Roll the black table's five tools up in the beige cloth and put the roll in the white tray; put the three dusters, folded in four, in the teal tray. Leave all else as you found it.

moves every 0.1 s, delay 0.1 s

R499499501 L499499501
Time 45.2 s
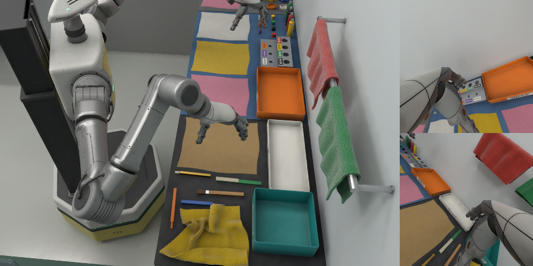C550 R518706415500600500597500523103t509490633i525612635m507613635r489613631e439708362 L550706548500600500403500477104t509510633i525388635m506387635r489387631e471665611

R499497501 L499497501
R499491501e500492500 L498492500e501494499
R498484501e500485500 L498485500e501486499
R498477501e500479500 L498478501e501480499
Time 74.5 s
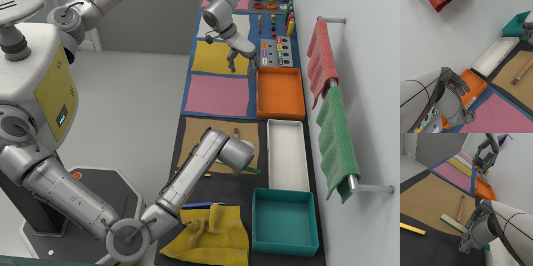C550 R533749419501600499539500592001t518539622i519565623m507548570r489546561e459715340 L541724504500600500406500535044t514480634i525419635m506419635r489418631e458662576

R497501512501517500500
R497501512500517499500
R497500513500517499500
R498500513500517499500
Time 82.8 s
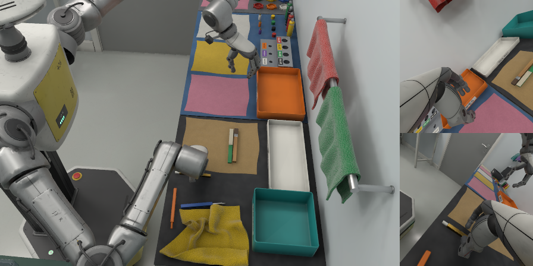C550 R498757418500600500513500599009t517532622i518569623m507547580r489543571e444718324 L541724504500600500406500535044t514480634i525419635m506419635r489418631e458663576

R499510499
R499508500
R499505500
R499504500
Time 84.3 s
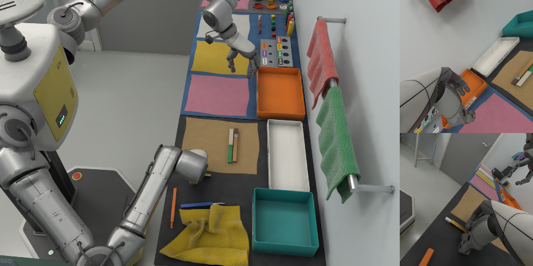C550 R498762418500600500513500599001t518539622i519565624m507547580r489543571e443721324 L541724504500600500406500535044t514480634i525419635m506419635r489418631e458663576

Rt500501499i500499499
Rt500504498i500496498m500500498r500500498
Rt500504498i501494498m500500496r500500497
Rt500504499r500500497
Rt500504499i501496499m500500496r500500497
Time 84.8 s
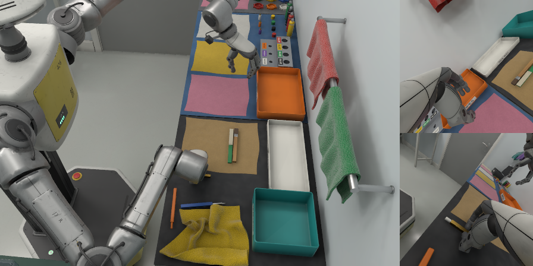C550 R498762418500600500513500599000t518541622i519563623m507547577r489543568e443721324 L541724504500600500406500535044t514480634i525419635m506419635r489418631e458663576

Rt500504499m500500497r500500497
Rt500504499m500500497r500500497
Rt500504499m500500497r500501497
hold
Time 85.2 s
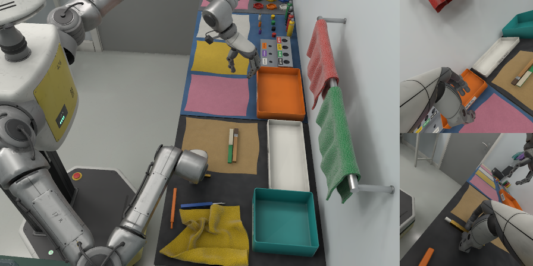C550 R498762418500600500513500599000t518541622i519563623m507547573r489544565e443721324 L541724504500600500406500535044t514480634i525419635m506419635r489418631e458663576

R499498499t500504499m500500497r500501498
R499495499
R499493500t500504498m500501498r500501498
R499492500i500494498
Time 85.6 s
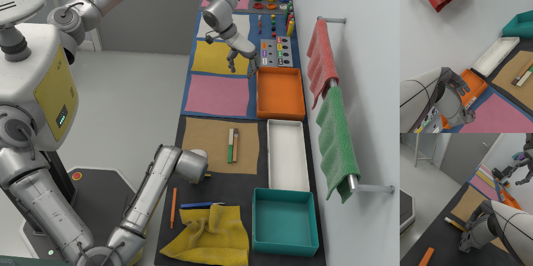C550 R498760417500600500513500599000t518541622i519563624m507547570r489545562e443720324 L541724504500600500406500535044t514480634i525419635m506419635r489418631e458663576

R499492500
R499491500
R499487500
R499484500
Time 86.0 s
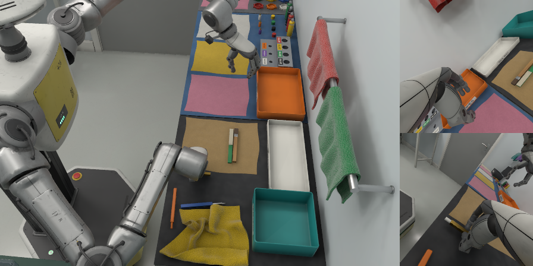C550 R498757418500600500513500599000t518541622i519563624m507548570r489545562e444718324 L541724504500600500406500535044t514480634i525419635m506419635r489418631e458663576

R499488500500499500500
hold
hold
hold
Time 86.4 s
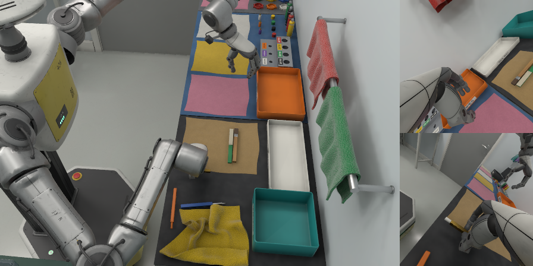C550 R498754418500600500512500599000t518541622i519563624m507548570r489545562e445716323 L541724504500600500406500535044t514480634i525419635m506419635r489418631e458663576

R500498500500501500500
R501497501500503500500
R502494504500506500500
R504492507500508499500
R506492508500510499500
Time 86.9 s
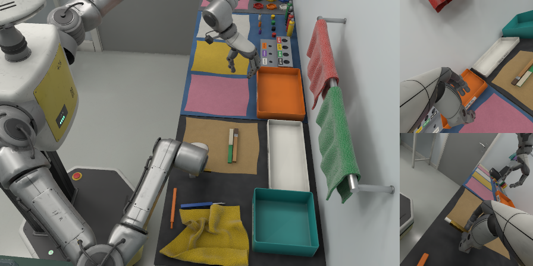C550 R499752419500600500518500598000t518541622i519563624m507548570r489545562e446717324 L541724504500600500406500535044t514480634i525419635m506419635r489418631e458663576

R507493509500512500500
R508494510500514500500
R508496510500515499500
R509499510500516499500
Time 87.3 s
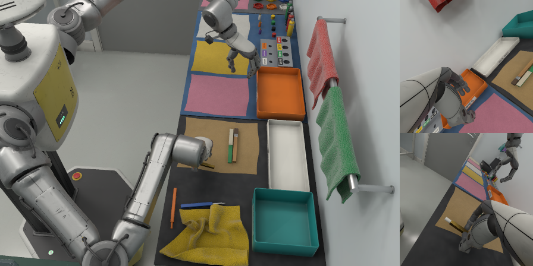C550 R502750423500600499536501593000t518541622i519563624m507548570r489545562e448718328 L541724504500600500406500535044t514480634i525419635m506419635r489418631e458663576

R509500511501517499500
R509500511501517499500
R509500511500517500500
R509500511500517500500
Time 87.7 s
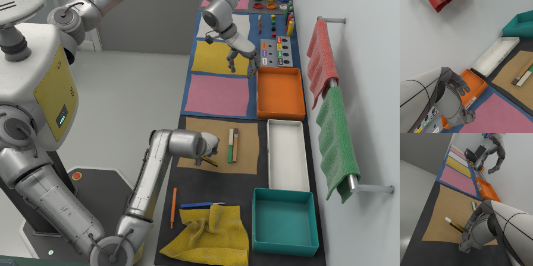C550 R507750428500600500558500582000t518541622i519563624m507548570r489545562e451723334 L541724504500600500406500535044t514480634i525419635m506419635r489418631e458663576

R509500511500517499500
R509500511500517499500
R509500511499517499500
R509500510499517499500
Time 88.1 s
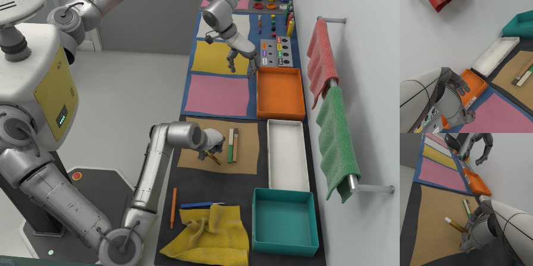C550 R511750432500600500576500565000t518541622i519563624m507548570r489545562e454728342 L541724504500600500406500535044t514480634i525419635m506419635r489418631e458663576

R509500510500517499500
R509500511500517499500t500505499i501495498
R509500511500517500500
R509500511500517500500
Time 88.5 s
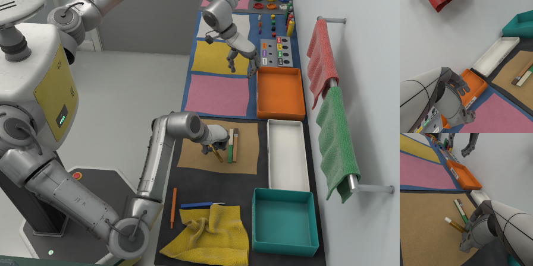C550 R516751437500600500590500543000t518541622i519563624m507548570r489545562e457731351 L541724504500600500406500535044t514480634i525419635m506419635r489418631e458663576

R509500511499517499500
R509499511499517499500
R509500510500517499500
R509500510500517499500e508499525
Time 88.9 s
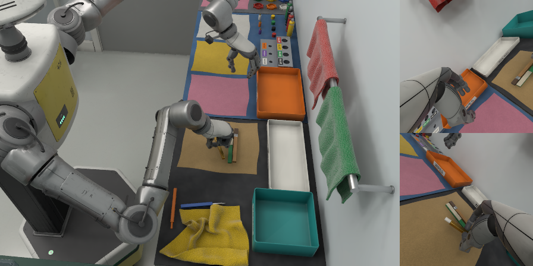C550 R519751441500600500597500522000t518541622i519563624m507548570r489545562e460732360 L541724504500600500406500535044t514480634i525419635m506419635r489418631e458663576

R509500510500517500500
R509501510500515500500
R508504510499513500500
R506507508499509499500
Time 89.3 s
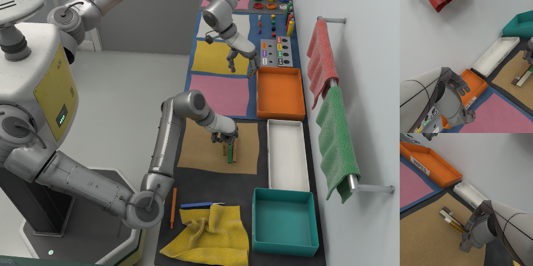C550 R524752446500600500600500496000t518541622i519563624m507548570r489545561e463733373 L541724504500600500406500535044t514480634i525419635m506419635r489418631e458663576

R504511506500505499500t500505498
R502512503t500505498
R500509502t500505498
R499505500t500505498
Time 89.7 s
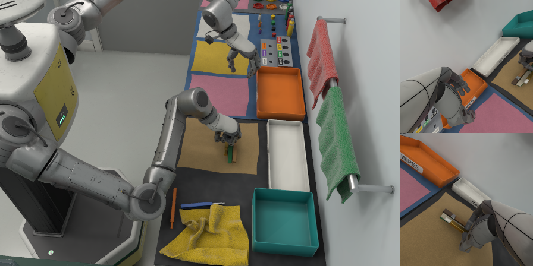C550 R526757449500600500599500489000t518541622i519563624m507548570r489545561e462734376 L541724504500600500406500535044t514480634i525419635m506419635r489418631e458662576

R499502500t500505498
R499500499t500505498
Rt500505498
Rt500505498
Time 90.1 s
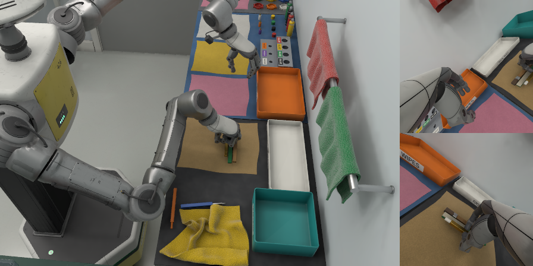C550 R526758449500600500599500489000t518541622i519563624m507548570r489545561e462735376 L541724504500600500406500535044t514480634i525419635m506419635r489418631e458662576

R499499499500501500500t500505498
Rt500504498
Rt500504499
Rt500503499i501496498
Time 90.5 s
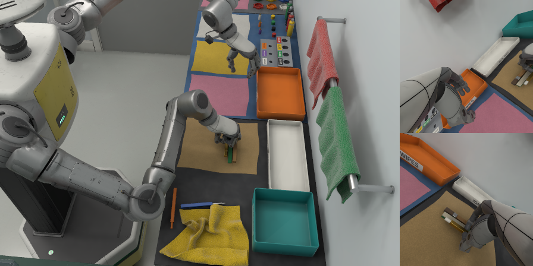C550 R526758449500600500599500488000t518541622i519563624m507548570r489545561e462735376 L541724504500600500406500535044t514480634i525419635m506419635r489418631e458662576

Rt500501500i500499500
Rt500500499i500501500
Rt500499500
Ri500501500
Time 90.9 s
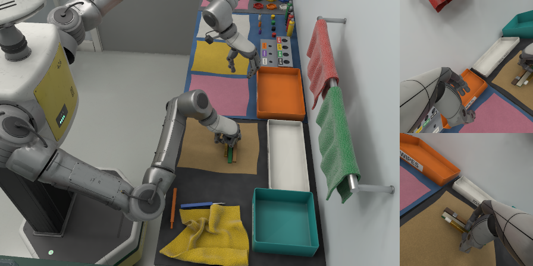C550 R526758449500600500599500488000t518540622i519564624m507548570r489545561e462735376 L541724504500600500406500535044t514480634i525419635m506419635r489418631e458662576

Rt500497500i500502500m500500502r500499502
Rt499494500i499505500m500499506r500499505
Rt499494500m500499507r500499506
Rm499500506r500499506
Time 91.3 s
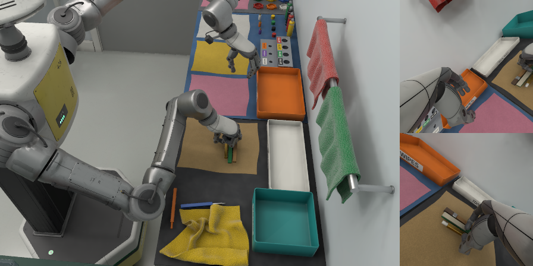C550 R526758449500600500599500488006t517535622i518568624m507547575r489544566e462735376 L541724504500600500406500535044t514480634i525419635m506419635r489418631e458662576

Rm499500505r500499505
Rt500499500m500500502
Rm500500502
Rr500500501
hold
Rm500500501
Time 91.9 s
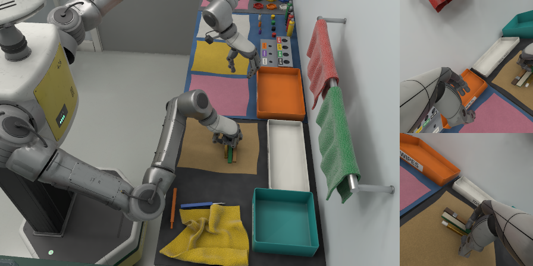C550 R526758449500600500599500488009t517533622i518569624m507547580r489543571e462735376 L541724504500600500406500535044t514480634i525419635m506419635r489418631e458662576

hold
R499498499
R499495499
R499490500
R499486499
R497484496
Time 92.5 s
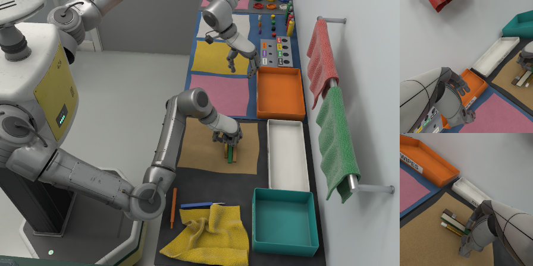C550 R526756449500600500599500488009t517533622i518569624m507547580r489543571e463734376 L541724504500600500406500535044t514480634i525419635m506419635r489418631e458662576

R494484491
R486486481500499500500e499498482
R479489472
R474490464500499500500
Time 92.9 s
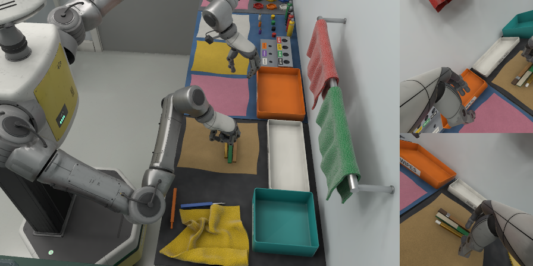C550 R521749442501600500599499489009t517533622i518569624m507547580r489543571e462733369 L541724504500600500406500535044t514480634i525419635m506419635r489418631e458663576

R472491461500498500500
R471492460
R471492459499499501500e482503465
R471492459499499501500e480501463
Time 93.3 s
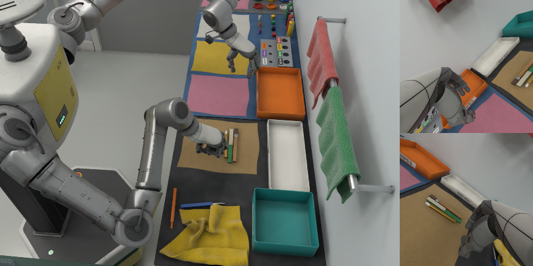C550 R509746426502600500600498492009t517533622i518569624m507547580r489543571e454737354 L541724504500600500406500535044t514480634i525419635m506419635r489418631e458663576

R470492459500499501500e478501463
R470493459500498501500
R471493459
R471492459499499501500
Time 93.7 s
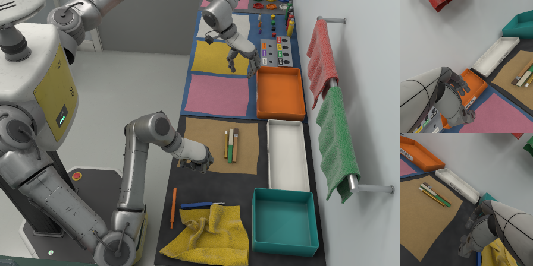C550 R497743409502600500600498494009t517533622i518569624m507547580r489543571e443737338 L541724504500600500406500535044t514480634i525419635m506419635r489418631e458663576

R472492462499499501500e468514482
R480495472e472530506
R491499487e485524513
Re497509507
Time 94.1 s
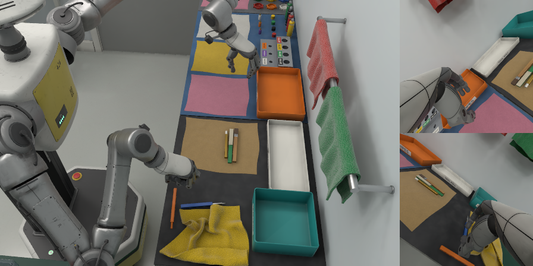C550 R489741397501600500600499495009t517533622i518569624m507547580r489543571e432745336 L541724504500600500406500535044t514480634i525419635m506419635r489418631e458663576

R500500500499500501500
hold
hold
hold
hold
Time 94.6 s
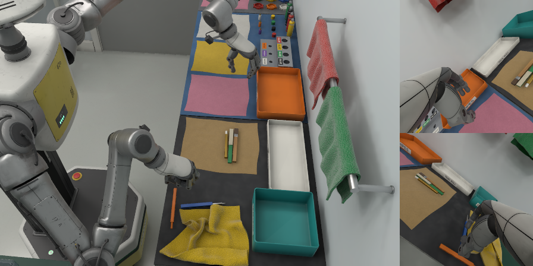C550 R489741397500600500600500495009t517533622i518569624m507547580r489543571e433745337 L541724504500600500406500535044t514480634i525419635m506419635r489418631e458663576

Re496498499 L499500500e502500499
R499500499e492495498 Le503498499
Re490493497 Le503495499
Re489492497 Le503493498
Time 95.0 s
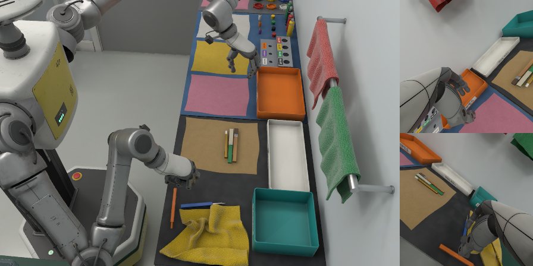C550 R489741397500600499600500495009t517533622i518569624m507547580r489543571e430743336 L541724504500600500406500535044t514480634i525419635m506419635r489418631e458661576

Re488490497 L499500499e504492498
Re486488497 Le504491498
Re485487497 Le504490498
Re485486497 Le504489498
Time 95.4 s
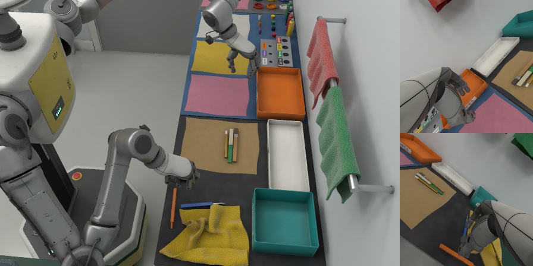C550 R489741397500600499600500495009t517533622i518569624m507547580r489543571e425738335 L541724504500600500406500535044t514480634i525419635m506419635r489418631e459657576

Re485485497 Le504489498
Re486485498 Le504489498
Re487486498 L499499500e504490498
Re488487499 Le503491498
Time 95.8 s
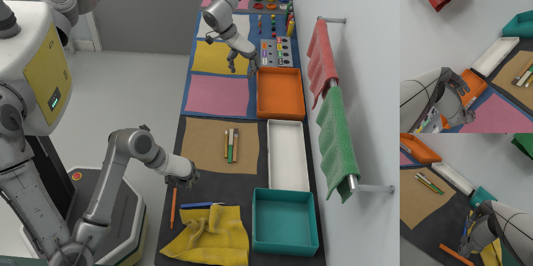C550 R489741397500600499600500495009t517533622i518569624m507547580r489543571e420734335 L541725504500600500406500535044t514480634i525419635m506419635r489418631e460653575

Re490488499 Le503492498
R499499500e492490499 L499499499e503493497
Re494492500 L499498499e503495498
Le501497499
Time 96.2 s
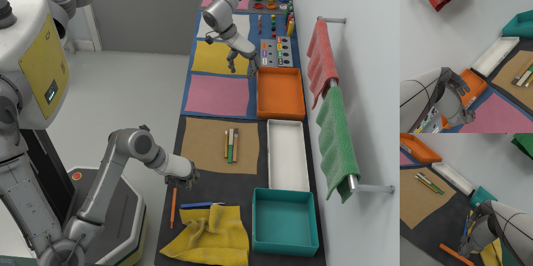C550 R489741397500600500600500495009t517533622i518569624m507547580r489543571e415728334 L541724504500600500406500535044t514480634i525419635m506419635r489418631e461648574

Re497496500 Le501498499
hold
hold
hold
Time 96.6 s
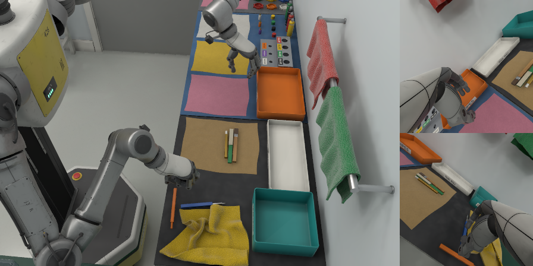C550 R489741397500600500600500495009t517533622i518569624m507547580r489543571e414727334 L541724504500600500406500535044t514480634i525419635m506419635r489418631e461647574

hold
R500498499500498500500t500499500i500500499
R500499499500496500500t500498500i500502499
R501500499500492500500
R502501498501488500500
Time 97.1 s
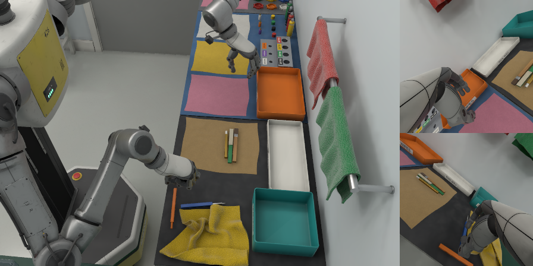C550 R490741397500600499600500499010t517532622i518570623m507547580r489543571e414725332 L541724504500600500406500535044t514480634i525419635m506419635r489418631e461647574

R504500497501485499500
R504501496500483500500
R504501496500482500500
R504501497501482500500
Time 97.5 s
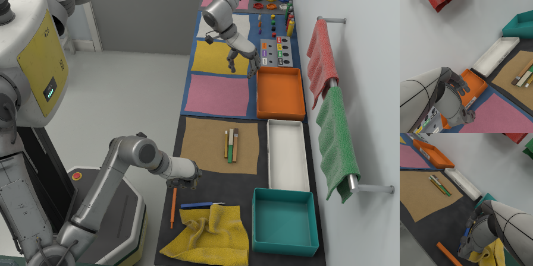C550 R492742396500600499598500522011t516531622i518571623m507547580r489543571e413719325 L541724504500600500406500535044t514480634i525419635m506419635r489418631e461647574

R504501497501483500500
R504501497501483500500
R504501497501482499500
R504500496501482499500
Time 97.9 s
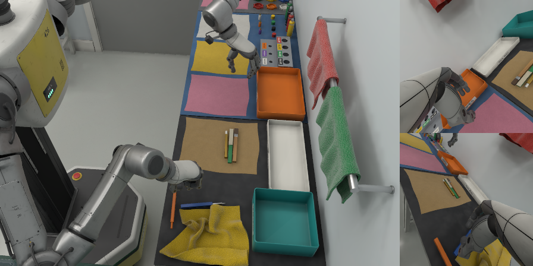C550 R494743395500600500589500546011t516531622i518571623m507547580r489543571e414712319 L541724504500600500406500535044t514480634i525419635m506419635r489418631e461647574

R504501496500482500500
R504501497500482500500
R505501497501482500500
R504501497501483500500
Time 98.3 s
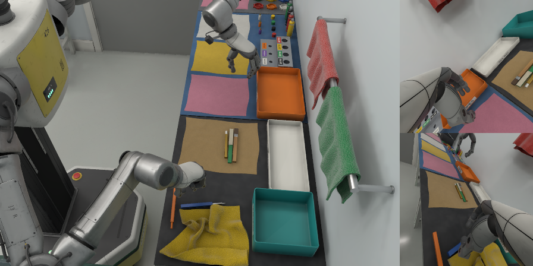C550 R496744394501600499573500568011t516531622i518571623m507547580r489543571e416704314 L541724504500600500406500535044t514480634i525419635m506419635r489418631e461647574

R504501497500483500500
R504501497500482500500
R504501497500482501500
R504501497500482501500
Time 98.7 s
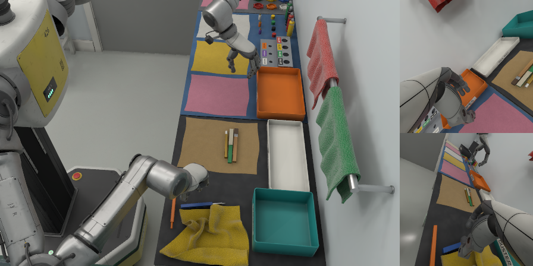C550 R498745392501600500553500585011t516531622i518571623m507547580r489543571e421697312 L541724504500600500406500535044t514480634i525419635m506419635r489418631e461647574

R504501497500483500500
R505500497501483500500
R504500497501482500500
R504501498500482500500
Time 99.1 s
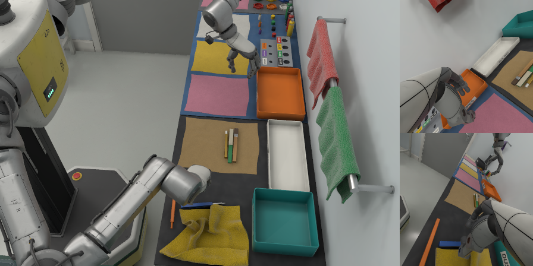C550 R500745391501600500530500595011t516531622i518571623m507547580r489543571e427692312 L541724504500600500406500535044t514480634i525419635m506419635r489418631e461647574

R504501498500483500500
R504501498500483500500
R504502498500484500500
R503504498500486501500
